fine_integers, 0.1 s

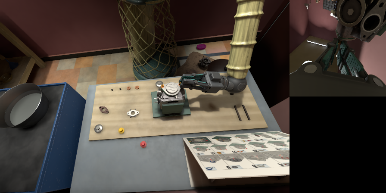R 654 -521 185, -69 -68 24, 70 -71 1, 10. Camera 785 -843 670, -39 29 -87, 74 67 -10
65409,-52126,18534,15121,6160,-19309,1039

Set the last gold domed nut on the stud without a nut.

65431,-52157,18498,15125,6164,-19290,2539
